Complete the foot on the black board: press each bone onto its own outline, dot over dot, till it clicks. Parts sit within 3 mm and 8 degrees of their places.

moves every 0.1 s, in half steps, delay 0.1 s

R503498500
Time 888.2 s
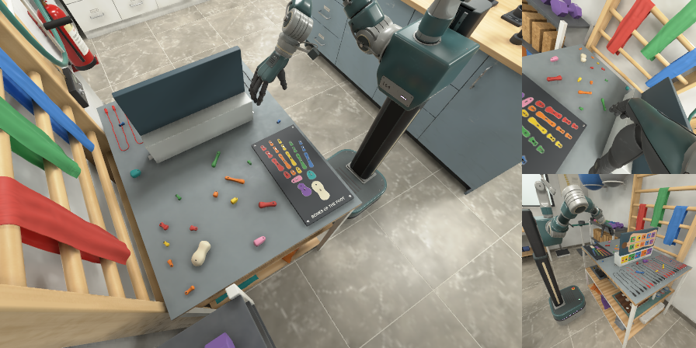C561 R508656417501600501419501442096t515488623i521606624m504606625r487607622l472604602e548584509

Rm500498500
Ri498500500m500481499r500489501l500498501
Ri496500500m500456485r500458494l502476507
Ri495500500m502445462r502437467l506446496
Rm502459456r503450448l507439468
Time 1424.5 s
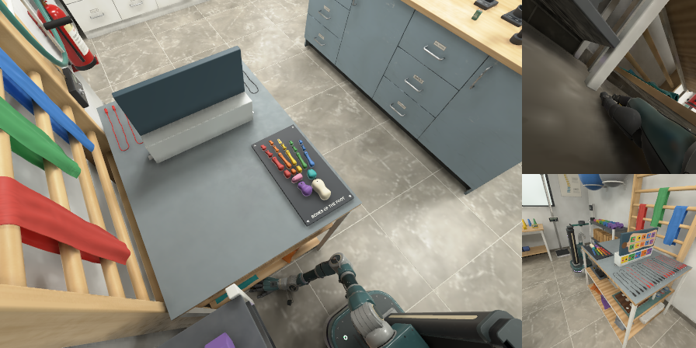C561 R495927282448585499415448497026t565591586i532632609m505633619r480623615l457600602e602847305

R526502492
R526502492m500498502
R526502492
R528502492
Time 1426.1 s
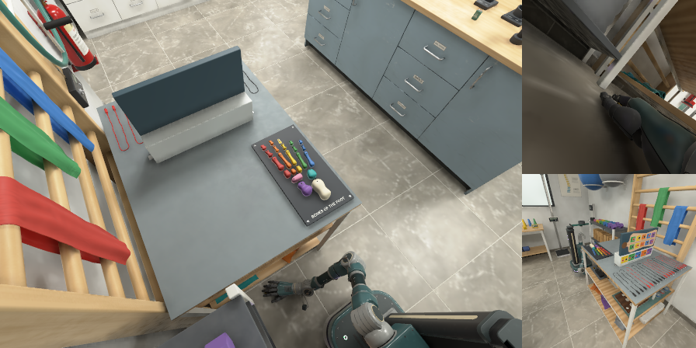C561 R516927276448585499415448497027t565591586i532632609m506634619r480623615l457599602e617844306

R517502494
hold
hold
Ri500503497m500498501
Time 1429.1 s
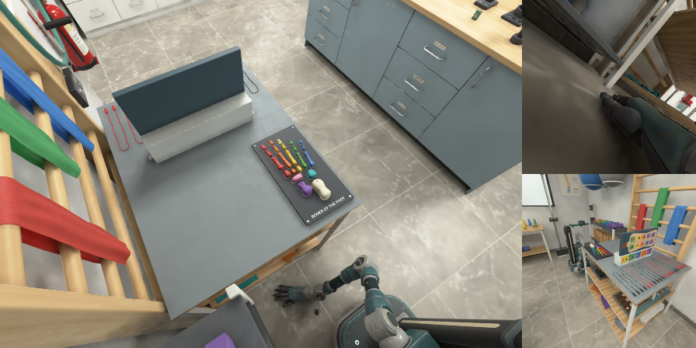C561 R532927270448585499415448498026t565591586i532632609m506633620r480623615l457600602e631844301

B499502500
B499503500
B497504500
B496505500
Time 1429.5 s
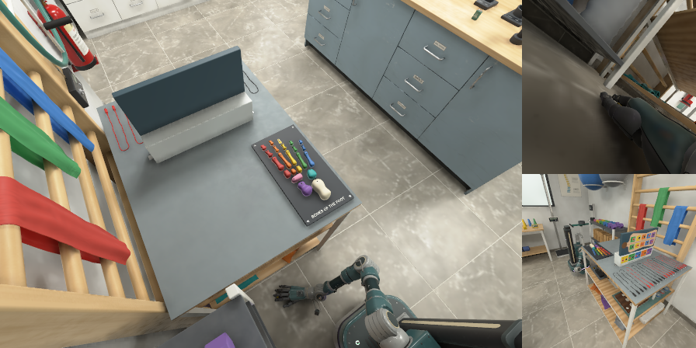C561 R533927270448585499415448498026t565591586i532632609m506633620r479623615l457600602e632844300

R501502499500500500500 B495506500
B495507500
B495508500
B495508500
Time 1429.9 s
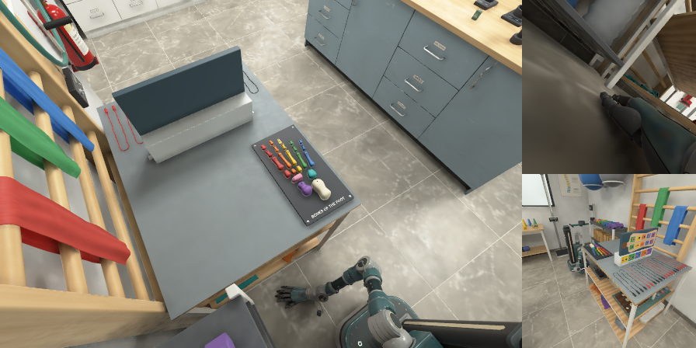C561 R536927268448585499415448497026t565591586i532632609m506633620r480623615l457600602e636844299

B494508500
B494508500
B494508500
B494508500
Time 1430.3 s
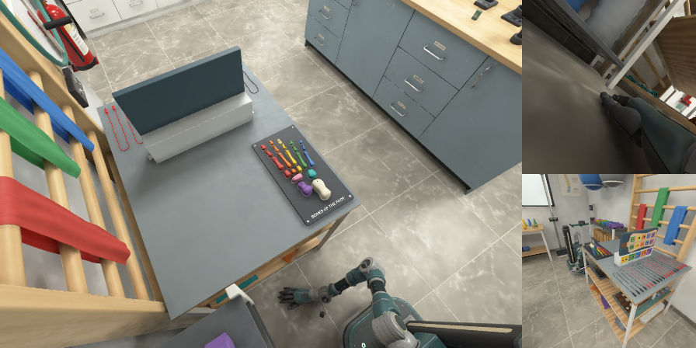C561 R540927267448585499415448497026t565591586i532632609m506633620r480623615l457600602e639844298

B495508500
B495507500
B496506500
B497504500
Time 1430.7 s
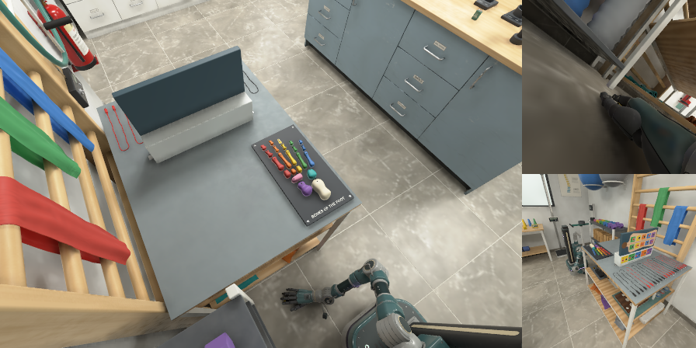C561 R543927265448585499415448497026t565591586i532632609m506633620r480623615l457600602e643844296

B498503499
Rr501498501 B498502499
hold
Rl500498501 B499501501
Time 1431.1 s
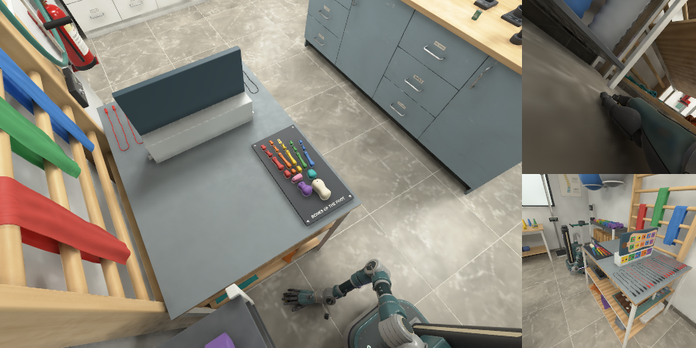C561 R545927265448585499415448498026t565591586i532632609m506633620r480623615l457600602e645844295

Rr500498501 B499502501
B498503500
B497504499
B496505500
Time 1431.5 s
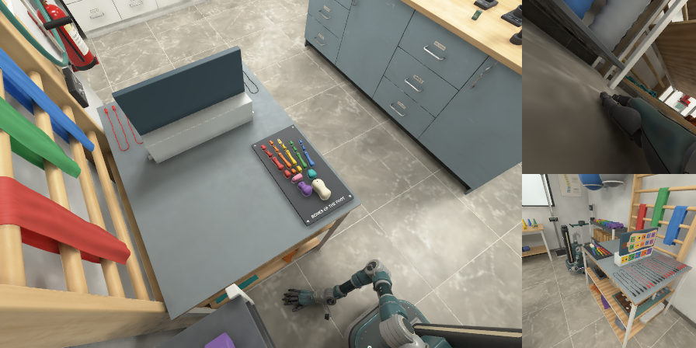C561 R546927264448585499415448497026t565591586i532632609m506633620r480623615l457599602e645844295

B496506500
B495507500
B495508500
B494508500
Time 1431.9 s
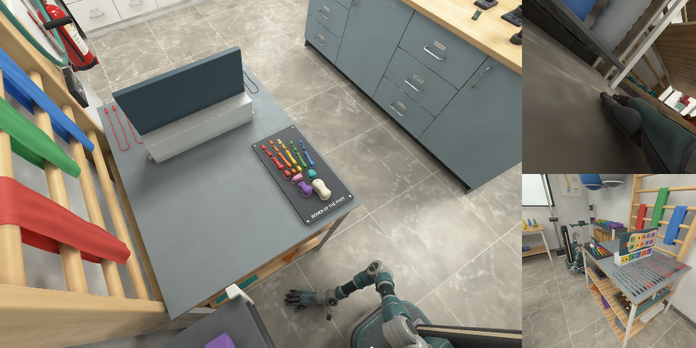C561 R549927263448585499415448497026t565591586i532632609m506633620r480623615l457599602e648844294

B494508500
B494508500
B494509500
B494508500
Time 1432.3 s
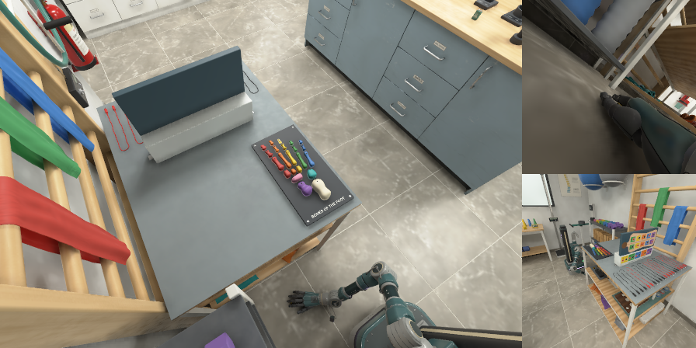C561 R553927262448585499415448497027t565591586i532632609m506633620r480623615l457599602e652844292

B495507500
B496506500
B496506499
B497505500
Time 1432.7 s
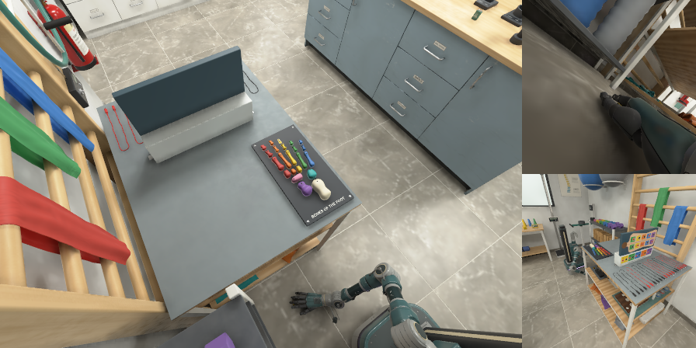C561 R557927260448585499415448497027t565591586i532632609m506633620r480623615l457599602e656844291

B498503500
Rl501499501
hold
B499501500
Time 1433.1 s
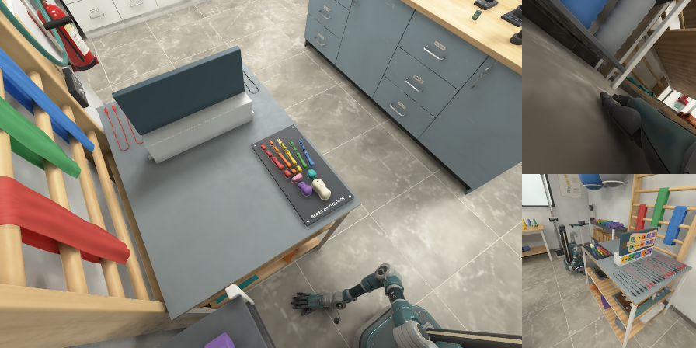C561 R558927260448585499415448498027t565591586i532632608m506633620r480623615l457600602e658844290

B498502500
Rr500498501 B497504500
B497505500
Rl500498501 B496506500
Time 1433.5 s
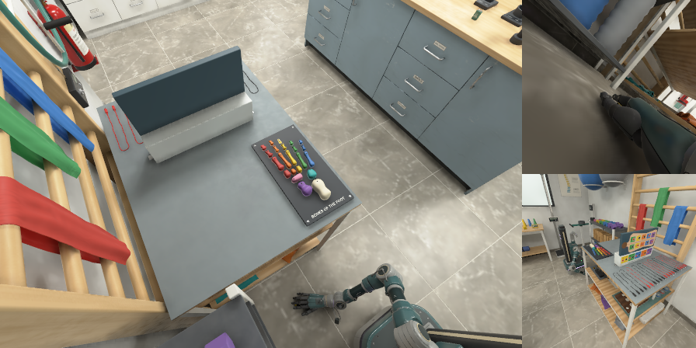C561 R559927259448585499415448498027t565591586i532632608m506633620r480623615l457600602e659844290

B495507500
B495507500
B494508500
B494508500
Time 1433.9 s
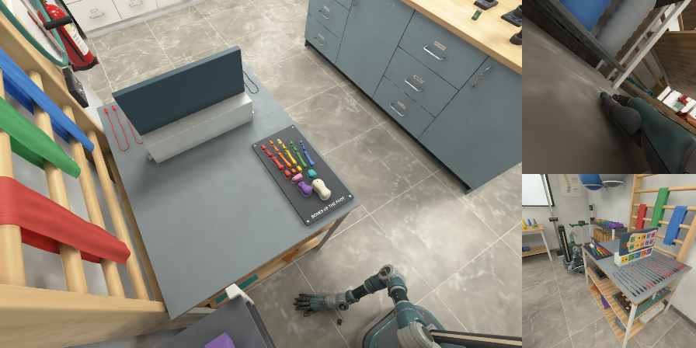C561 R562927258448585499415448498027t565591586i532632608m506633620r479623615l457600602e662844289

B494508499
B494508499
B494508500
B495508500
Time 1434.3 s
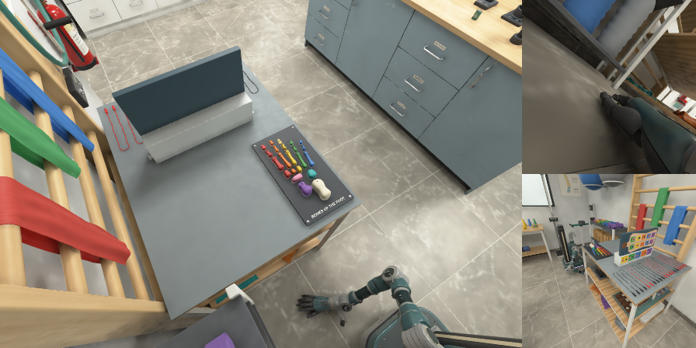C561 R567927256448585499415448498027t565591586i532632608m506633620r479623615l457600602e667844287

B495507500
B496506500
B496505500
B497504500
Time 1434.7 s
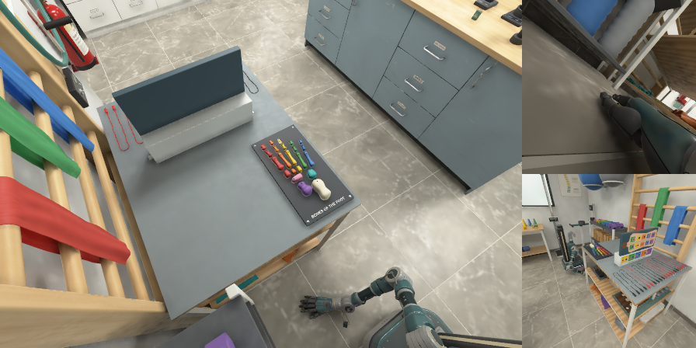C561 R570927255448585499415448498027t565591586i532633608m506633620r479623615l457600602e669844286

B498503500
hold
B499501500
B498503500
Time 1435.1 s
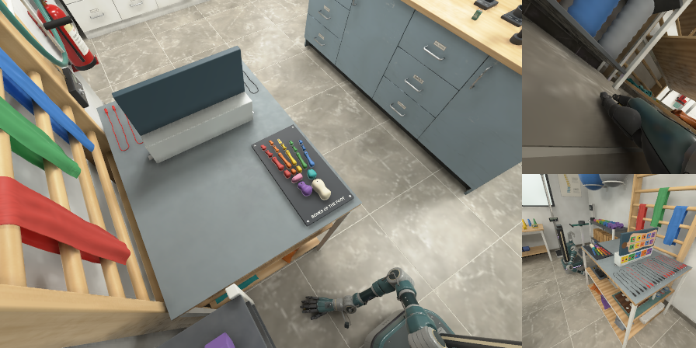C561 R572927255448585499415448498027t565591586i532633608m506633620r479623615l457600602e671844285

B497505500
B496506500
B496505500
Rm499499500
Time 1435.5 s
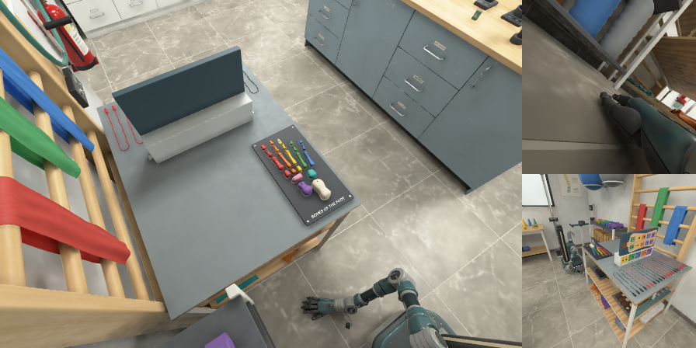C561 R573927254448585499415448498027t565591586i532633608m506633620r479623615l457600602e673844284

hold
Rr501498501
hold
Rm500499501r501499501
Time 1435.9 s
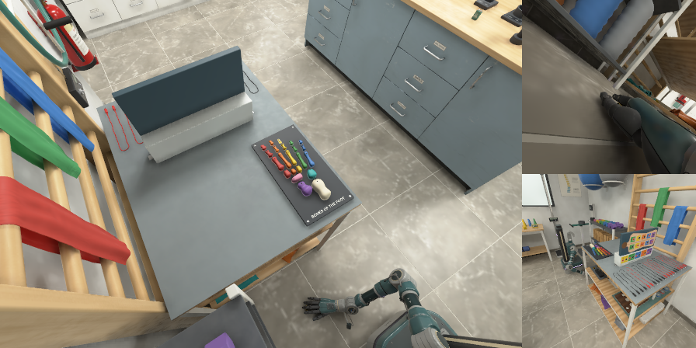C561 R574927253448585499415448498027t565591586i532633608m505632620r480623615l457600602e674844284

hold
hold
R500500500500500500500r500498501
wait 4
R500498500i501504496m501500500r501500500l500499500
R500496500t501499500i501506494m500509494r499509495l498508495
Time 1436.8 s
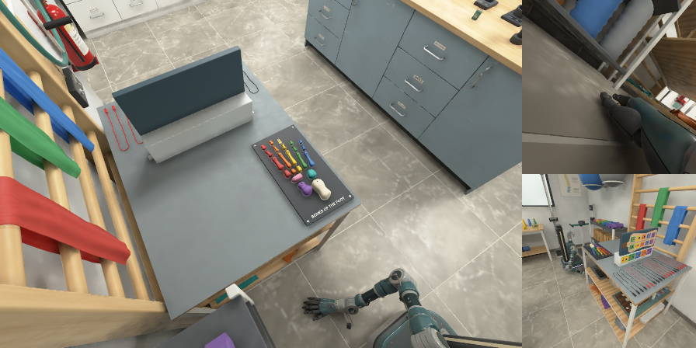C561 R574927253447585499415447497026t565591586i532633608m505632620r480622616l457599602e674844284

R500492500t503498501i501510489m500520484r498520484l495519486
R500486500t504497501i501510488m500523479r497523479l495521484
R500476500i501509490l496516485
R500466500m500507492
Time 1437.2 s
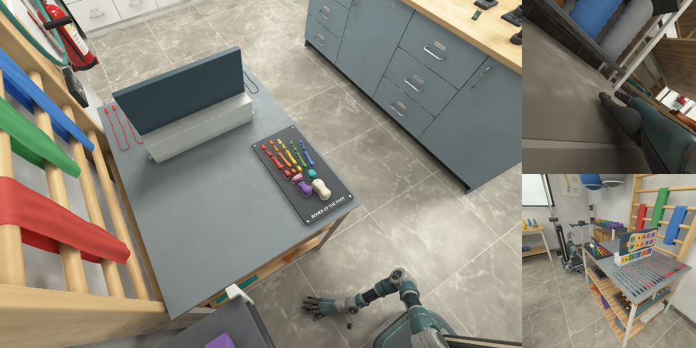C561 R574926253448585499415448498041t567589586i533640600m506650606r478641602l452617590e674843284

R503456506
R510450513r500501499
R513448516
R513448516
